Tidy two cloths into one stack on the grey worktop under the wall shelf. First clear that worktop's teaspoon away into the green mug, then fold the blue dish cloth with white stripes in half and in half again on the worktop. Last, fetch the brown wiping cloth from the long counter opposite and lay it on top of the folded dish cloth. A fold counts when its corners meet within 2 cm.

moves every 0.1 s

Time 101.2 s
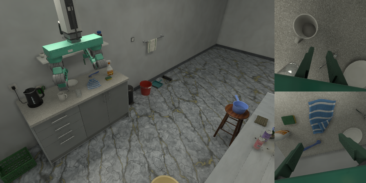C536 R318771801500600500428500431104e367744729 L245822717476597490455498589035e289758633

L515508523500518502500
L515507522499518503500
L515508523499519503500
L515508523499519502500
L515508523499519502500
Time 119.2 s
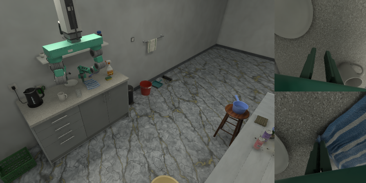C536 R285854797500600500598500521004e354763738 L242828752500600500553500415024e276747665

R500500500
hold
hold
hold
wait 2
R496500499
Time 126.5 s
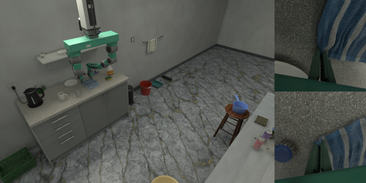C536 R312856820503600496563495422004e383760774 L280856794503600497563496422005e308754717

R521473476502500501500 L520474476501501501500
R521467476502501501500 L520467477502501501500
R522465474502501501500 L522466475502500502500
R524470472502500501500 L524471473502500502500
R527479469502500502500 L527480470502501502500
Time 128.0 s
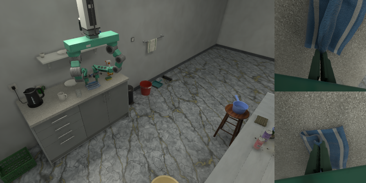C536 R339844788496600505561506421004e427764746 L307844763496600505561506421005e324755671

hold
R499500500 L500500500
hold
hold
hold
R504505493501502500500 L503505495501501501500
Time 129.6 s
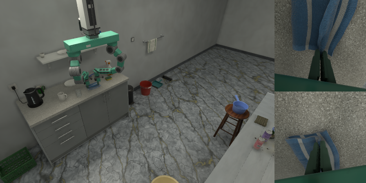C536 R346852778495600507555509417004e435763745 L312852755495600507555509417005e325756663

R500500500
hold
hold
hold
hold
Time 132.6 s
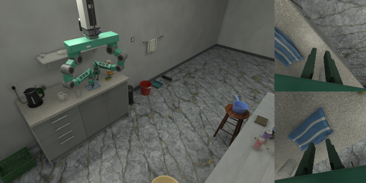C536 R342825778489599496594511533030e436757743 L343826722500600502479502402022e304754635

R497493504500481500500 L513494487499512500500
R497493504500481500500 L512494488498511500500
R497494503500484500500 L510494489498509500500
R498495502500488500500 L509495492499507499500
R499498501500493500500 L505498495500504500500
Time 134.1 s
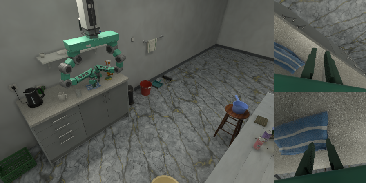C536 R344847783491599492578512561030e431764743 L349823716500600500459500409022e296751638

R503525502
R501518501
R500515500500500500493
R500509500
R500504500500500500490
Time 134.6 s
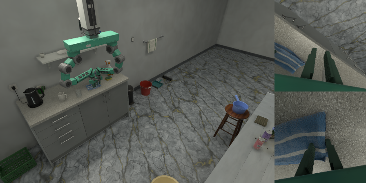C536 R345856783490599492578513561029e430765744 L349823716500600500459500409022e296751638

R501504499500500500490
R501504499500500500490
R501503499500500500490 L500500500
R501503499500500499492
R502504499500500499494
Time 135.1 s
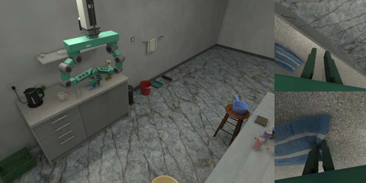C536 R345857783490599492578513561010e429766744 L349823716500600500459500409022e296751638

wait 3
R502503499500500499497
hold
R502503499500500500497
hold
R502503499500500499497
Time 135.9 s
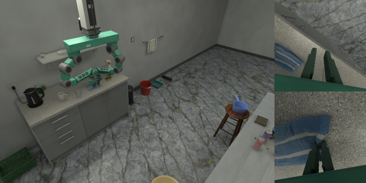C536 R344857783489599492578513561009e430766744 L349823716500600500459500409022e296751638

hold
hold
R498494496501500498500
R494484493502500497500
R488474490503500496500
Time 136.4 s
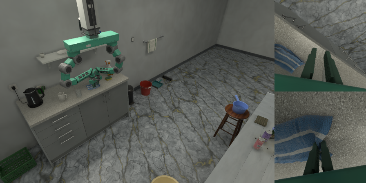C536 R343853781493600494578509561008e430765744 L349823716500600500459500409022e296751638

R485468488504500495500
R481469485505500493500
R478473483506500492500
R474480481506500492500
R473487479506500491500
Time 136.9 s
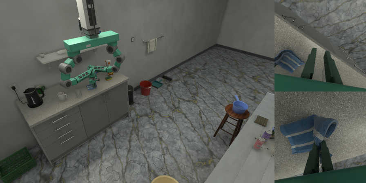C536 R332839773506600505579493561008e422764750 L349823716500600500459500409022e296751638

R473497479507500491500
R474504480507500491500
R479509482505500492500
R482508486504500494500
R490505492503500497500
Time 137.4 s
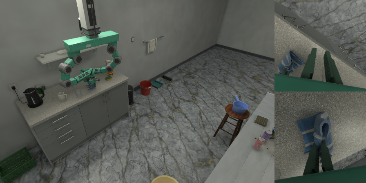C536 R320842763520597515576475560008e402764752 L349823716500600500459500409022e296751638

R496502497501500499500
hold
hold
hold
R496507497502500498500
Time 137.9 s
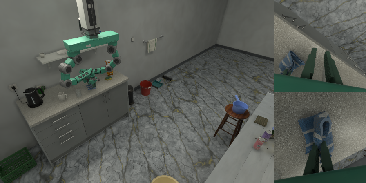C536 R319842763520597516576474559008e400764752 L349823716500600500459500409022e296751638

R491514493503500496500
R487516491504500495500
R488515492504500495500
R493510495
hold
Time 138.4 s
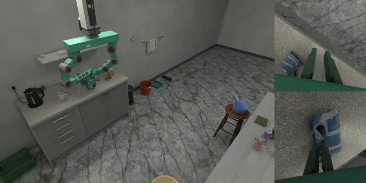C536 R314849760527594521574466558008e388763750 L349823716500600500459500409022e296751638

hold
R500500500
hold
R500500500500500500518
hold
hold
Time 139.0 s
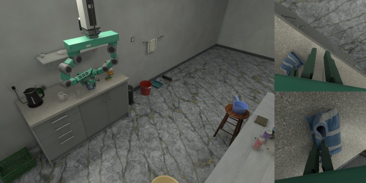C536 R315849760527594521574466558008e388763750 L349823716500600500459500409022e296751638

hold
hold
hold
hold
hold
R496501497
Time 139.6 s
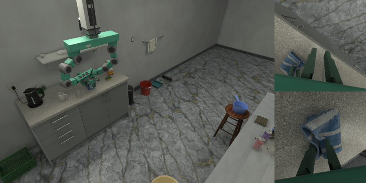C536 R315849759527594521574466558026e388763750 L349823716500600500459500409022e296751638

R489502491
R484497488
R484489488
R489477492499500501500
R495465497498500503500
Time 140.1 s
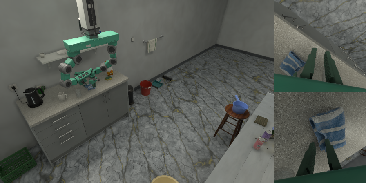C536 R308843754526594520574467558026e382761749 L349823716500600500459500409022e296751638

R501460504495500506500
R506463510492500509500
R508466514491500512500
R509469514490500513500
R507473512491500511500e531498504 Le500501501
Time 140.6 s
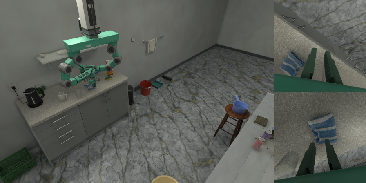C536 R311824760507600505579491561026e399762752 L349823716500600500459500409022e296751637

R505479510493500508500
R503487506495500505500
R502495503498500503500
hold
hold
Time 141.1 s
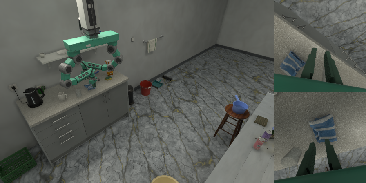C536 R312819762499600500579500562026e406761753 L349823716500600500459500409022e296751638

hold
hold
B500497498
B499493496
B499489494
B498486493
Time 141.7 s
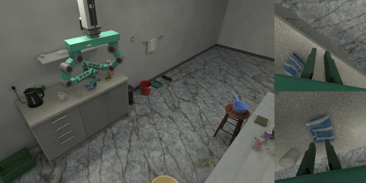C536 R315819765500600500580500561026e409761754 L352823718500600500458500409022e297751640

B498483491
B498479489
B497475487
B497471485
B496468484
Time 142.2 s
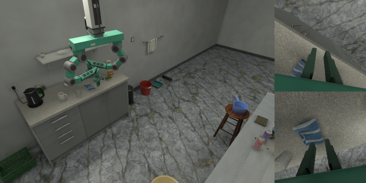C536 R329819774500600500582500557026e421761758 L363823725500600500454500411022e305751649

B496465482
B496462480
B495459479
B494456477
B494453475
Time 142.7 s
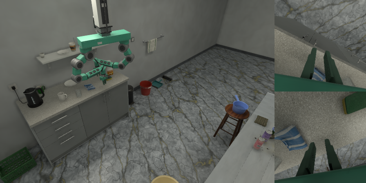C536 R353819788500600500587500550026e442761765 L383823737500600500447500415022e318751665

B494451474
B494448473
B493445472
B492442470
B492440468
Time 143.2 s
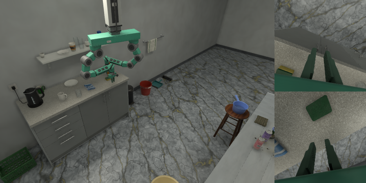C536 R383819803500600500591500542026e472761772 L408823749500600500439500421022e338751685

B492438467
B492436467
B491433466
B491432464
B491431463
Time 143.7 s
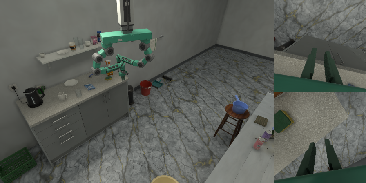C536 R430819819500600500596500528026e510761775 L447823762500600500429500430022e366751707

B490429463
B490427463
B490427462
B490427461
B490426461
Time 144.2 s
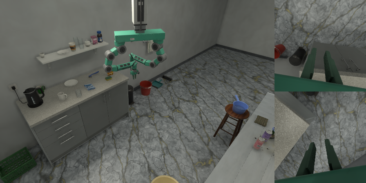C536 R479819829500600500599500514026e551761774 L487823770500600500419500441022e399751727

B490424461
B490424461
B489423460
B489424460
B489424460
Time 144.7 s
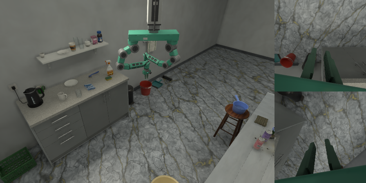C536 R531819831500600500600500499026e595761766 L531823772500600500411500454022e437751742

B490424460
B490424460
B490425461
B490427462
B490428462
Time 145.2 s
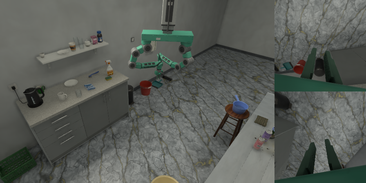C536 R582819826500600500599500484026e636761752 L573823767500600500405500467022e476751752

B490428462
B490430463
B491431464
B491433465
B491435466
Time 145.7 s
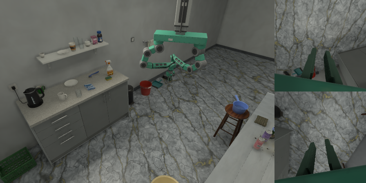C536 R624819815500600500596500472026e672761733 L609823758500600500402500479022e514751755

B491436467
B492438468
B493440469
B493443470
B493446471
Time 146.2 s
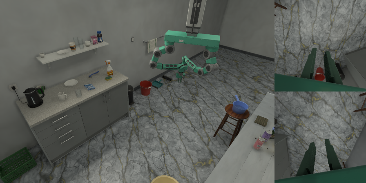C536 R667819799500600500592500460026e701761713 L644823744500600500400500492022e547751754

B493447472
B494450474
B494453476
B495457478
B495460479
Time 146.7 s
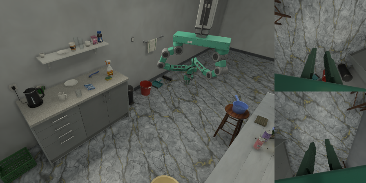C536 R696819783500600500588500452026e722761695 L667823731500600500400500501022e573751750

B496463480
B496466482
B497469484
B497472486
B497476488
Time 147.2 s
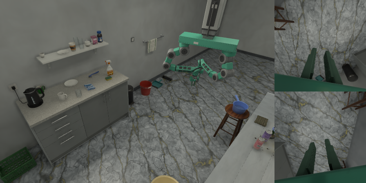C536 R714819772500600500584500446026e736761681 L683823722500600500400500508022e590751746

B497479489
B498483491
B499487493
B499491495
B499494497
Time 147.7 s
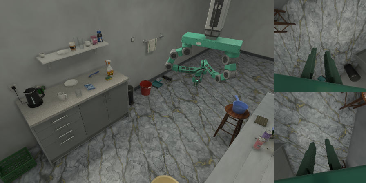C536 R722819766500600500583500444026e742761674 L689823717500600500401500511022e598751744

hold
hold
hold
R508500490500503500504
R518500478500506500500
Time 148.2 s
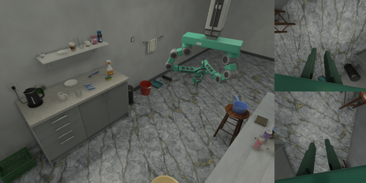C536 R724819764500600501581500442026e742761672 L689823717500600500401500511022e599751743

R528502466500510500500
R533501461500512500500
R535501458500513500500
R535501457499513500500
R535502457499513500500e495497457 Le500499500
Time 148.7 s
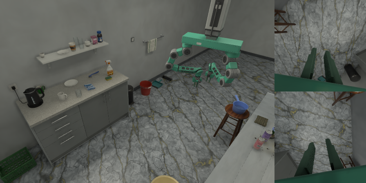C536 R742819742499600501566501425030e744760650 L689823717500600500401500511022e599751743

R535501457500512499500e490501459 Le500498500
R536501457500513499500e484503461 Le500498500
R536501457499513500500e478501467 Le500499500
R536502457499513500500e471500472 Le499500500
R536502456499513499500e465499478 Le500500499
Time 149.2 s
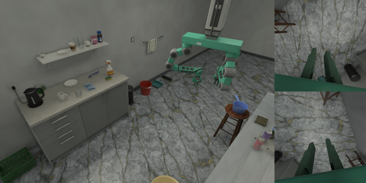C536 R759820722499600501549501413030e734760630 L689823717500600500401500511022e599751743

R536502457499513499500e459499488 Le500500499
R536502457499513499500e455498500
R536501458499512499500e454498512 Le500502501
R537501457499512499500e456500525
R537501458500513499500e462502537 Le500500500
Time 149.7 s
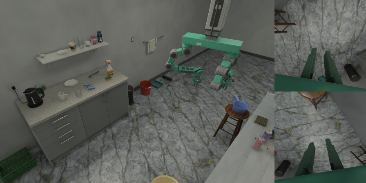C536 R780820696500600501525501403030e711759632 L689823717500600500401500511022e599751743

R537502457499513500500e472504545
R537501457499513499500e486506549
R538502457499513499500
R537502456499512499500
R538501456499512500500
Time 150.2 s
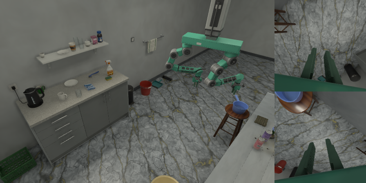C536 R798821674500600501501501400030e704763657 L689823717500600500401500511022e599751743

R538501457499513500500
R538501456499513500500
R538501456499513500500
R538501456499513499500
R538501456499513499500
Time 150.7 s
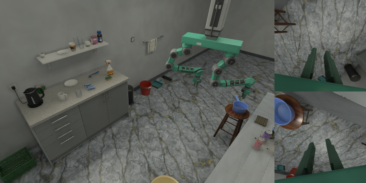C536 R818822651500600501477501403030e723770668 L689823717500600500401500511022e599751743

R537501456499513500500
R537500457499512500500
R537500456499513500500
R536500456500513500500
R536500457500513499500
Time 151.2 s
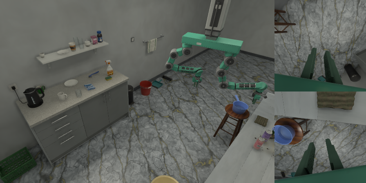C536 R837822628499600501455501411030e748773663 L689823717500600500401500511022e599751743

R536501457499512499500
R536501457499512500500
R537500458499513500500
R536500458499513499500
R530501465500510499500
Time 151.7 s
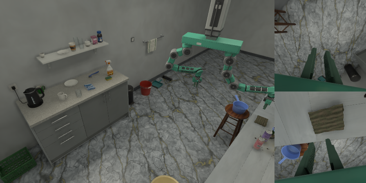C536 R855822605500600500436500423030e771768651 L689823717500600500401500511022e599751743

R522501474500508499500
R513500486
hold
hold
hold
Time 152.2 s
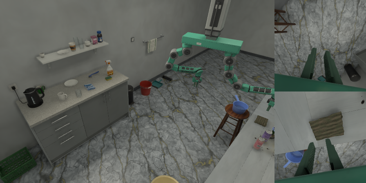C536 R860822600500600500432500427030e777765646 L689823717500600500401500511022e599751743

R501500500
hold
R501507501
R502518503
R503531505
R504542506500499500500
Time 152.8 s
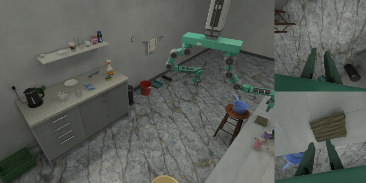C536 R861830601500600500432500427030e778765646 L689823717500600500401500511022e599751743

R504544507
R503537506
R503524504499499499500
R501511501
hold
